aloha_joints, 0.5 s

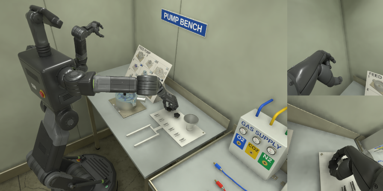R joints 94 54 -125 91 -130 63 -72, 517 -421 38, 0 0 -100, 63 -78 0, 26, tips 15 26 124, 24 65 125, 6 67 125, -10 40 64, -21 40 57. L joints 54 3 -29 132 -34 -115 49, 469 158 429, 77 0 -64, -49 -64 -59, 34, tips 15 -13 124, 15 -81 126, 6 -43 74, -10 -41 66, -21 -39 60. Torso joints 389. Base. Camera -375 -1004 910, 60 55 -59, 68 -74 0
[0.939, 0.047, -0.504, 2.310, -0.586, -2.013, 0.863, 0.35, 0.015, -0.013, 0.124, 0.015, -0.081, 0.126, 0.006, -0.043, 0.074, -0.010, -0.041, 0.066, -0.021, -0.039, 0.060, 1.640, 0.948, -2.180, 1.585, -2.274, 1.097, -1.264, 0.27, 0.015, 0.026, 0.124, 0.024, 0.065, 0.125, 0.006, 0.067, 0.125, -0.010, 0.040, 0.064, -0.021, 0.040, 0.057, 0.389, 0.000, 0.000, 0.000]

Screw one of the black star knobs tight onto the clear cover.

[0.939, 0.047, -0.504, 2.311, -0.586, -2.014, 0.863, 0.35, 0.015, -0.013, 0.124, 0.015, -0.081, 0.125, 0.006, -0.043, 0.074, -0.010, -0.041, 0.066, -0.021, -0.039, 0.059, 1.676, 0.966, -2.172, 1.615, -2.255, 1.128, -1.287, 0.11, 0.016, 0.043, 0.119, 0.022, 0.055, 0.123, 0.006, 0.058, 0.122, -0.010, 0.040, 0.059, -0.021, 0.041, 0.053, 0.389, 0.000, 0.000, 0.000]
